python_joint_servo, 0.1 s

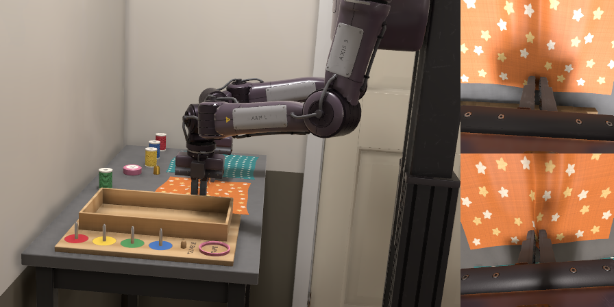R joints -2 3 -6 85 -22 -82 -65, 424 -179 13, 0 0 -100, 100 4 0, 6. L joints 6 2 -28 77 -32 -80 -28, 412 41 13, 0 0 -100, -100 -5 0, 6. Torso joints 870. Base. Camera 149 1458 522, 13 -96 -26, -99 -15 6
right.servo_j([-0.039, 0.058, -0.106, 1.483, -0.379, -1.425, -1.130])
right.gripper.move(0.006)
left.servo_j([0.113, 0.042, -0.484, 1.349, -0.555, -1.402, -0.493])
left.gripper.move(0.006)
torso.move(0.870)
base.move(0.000, 0.000, 0.000)

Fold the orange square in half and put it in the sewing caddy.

right.servo_j([-0.036, 0.049, -0.090, 1.481, -0.388, -1.435, -1.138])
right.gripper.move(0.001)
left.servo_j([0.108, 0.041, -0.479, 1.358, -0.559, -1.410, -0.493])
left.gripper.move(0.001)
